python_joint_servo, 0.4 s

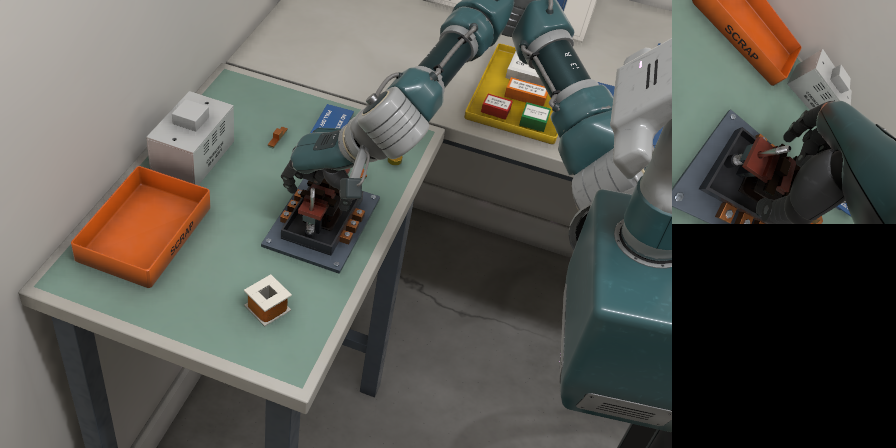R joints 122 56 -116 131 65 -84 80, 470 -194 84, -3 -20 -98, 99 -16 1, 46, tips 15 5 124, 15 88 125, 7 43 74, -10 40 66, -21 39 59. Torso joints 528. Base. Camera 294 740 977, 11 -70 -71, -97 -22 7
arm.servo_j([2.135, 0.979, -2.031, 2.285, 1.132, -1.474, 1.400])
arm.gripper.move(0.046)
arm.move_thumb(0.015, 0.005, 0.124)
arm.move_index(0.015, 0.088, 0.125)
arm.move_middle(0.007, 0.043, 0.074)
arm.move_ring(-0.010, 0.040, 0.066)
arm.move_little(-0.021, 0.039, 0.059)
torso.move(0.528)
base.move(0.000, 0.000, 0.000)

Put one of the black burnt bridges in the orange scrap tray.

arm.servo_j([2.133, 0.980, -2.031, 2.282, 1.132, -1.471, 1.398])
arm.gripper.move(0.041)
arm.move_thumb(0.015, 0.009, 0.124)
arm.move_index(0.015, 0.083, 0.125)
arm.move_middle(0.007, 0.044, 0.073)
arm.move_ring(-0.010, 0.040, 0.065)
